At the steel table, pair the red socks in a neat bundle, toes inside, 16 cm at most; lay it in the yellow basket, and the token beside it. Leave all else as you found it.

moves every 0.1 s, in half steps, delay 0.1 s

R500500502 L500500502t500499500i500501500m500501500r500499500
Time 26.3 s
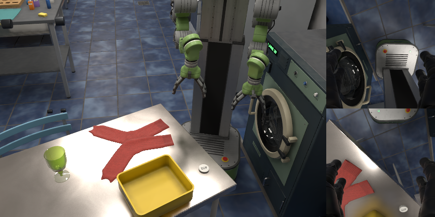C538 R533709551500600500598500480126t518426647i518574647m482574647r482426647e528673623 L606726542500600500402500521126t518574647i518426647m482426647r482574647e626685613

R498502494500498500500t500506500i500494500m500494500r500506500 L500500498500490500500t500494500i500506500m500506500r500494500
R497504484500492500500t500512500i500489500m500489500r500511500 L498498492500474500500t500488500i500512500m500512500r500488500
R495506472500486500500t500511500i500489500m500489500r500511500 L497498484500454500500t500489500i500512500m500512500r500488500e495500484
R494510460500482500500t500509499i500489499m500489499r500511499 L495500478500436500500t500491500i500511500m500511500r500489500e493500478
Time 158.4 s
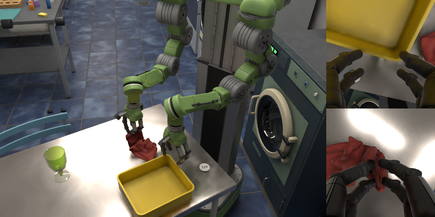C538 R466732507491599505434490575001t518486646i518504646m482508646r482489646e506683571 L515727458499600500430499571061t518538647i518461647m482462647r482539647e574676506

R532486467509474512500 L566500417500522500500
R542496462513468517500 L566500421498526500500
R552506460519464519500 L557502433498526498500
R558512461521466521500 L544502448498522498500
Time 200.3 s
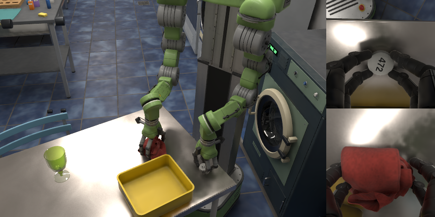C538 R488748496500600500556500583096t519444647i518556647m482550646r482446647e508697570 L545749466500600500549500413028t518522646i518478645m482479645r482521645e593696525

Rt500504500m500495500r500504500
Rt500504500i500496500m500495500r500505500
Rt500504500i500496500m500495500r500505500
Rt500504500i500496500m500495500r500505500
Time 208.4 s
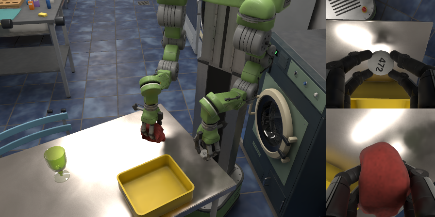C538 R488726493500600500544500590005t519491646i518512646m482508647r482489647e506686564 L545727466500600500549500413028t519522646i518478645m482479645r482521645e591688523

R500476462500482500500e494466466 Li501515495m501514495r501486495e500498500
R499470444500474500500 Li501515495m501514495r501486495
R497474430500466502500 Li501515495m501514495r501486495
R498484422498460502500 Li501515495m501514495r501486495
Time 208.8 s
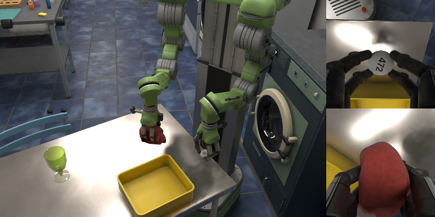C538 R487720481500600501526499597005t519491646i518512646m482508647r482489647e504679553 L545727466500600500549500413028t519522645i518478645m482479645r482521645e591688523

R498492418498456500500m500477489 Li501515495m501514495r501486495
R496496416498454500500 Li501515495m501514495r501486495
R496496414498452500500 Li501515495m501514495r501486495
R496498414498454500500 Li501515495m501514495r501486495
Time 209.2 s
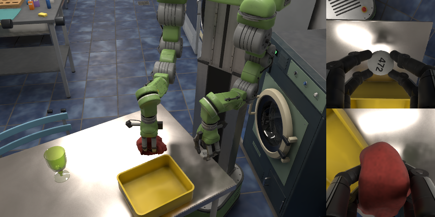C538 R487720462500600501492499600004t519492646i518512646m482508647r482489647e502673535 L545727466500600500549500413028t519522645i518478645m482479645r482521645e591688523

R498498418496458500500 Li501515495m501514495r501486495
R498502424496462500500 Li501515495m501514495r501486495
R497508428496468500500 Li501515495m501514495r501486495
R497514432496472500500 Li501515495m501514495r501486495
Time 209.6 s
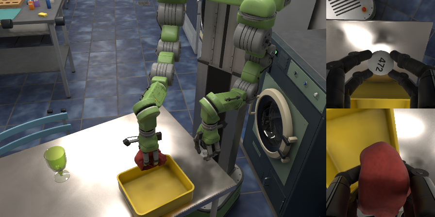C538 R486721445500600501464499593004t519492646i518512646m482508647r482489647e500665520 L545727466500600500549500413028t519522645i518478645m482479645r482521645e591688523

R497516440498476500500 Lt499489496i501515495m501514495r501486495
R498514456498482502500 Li501515495m501514495r501486495
R499508472496488502500 Li502515495m502514495r502486495
R499504488496494500500 Li502515495m502515495r502486495
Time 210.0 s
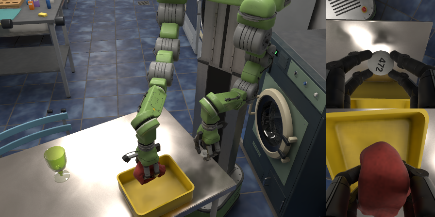C538 R486724434500600501451499587004t519492646i518512646m482508647r482489647e499658510 L545727466500600500549500413028t518522645i518478645m482479645r482521645e591688523

Li502515495m502515495r502486495
Li502515495m502515495r502486495
Li502515495m502514495r502486495
Li502515495m502514495r502486495
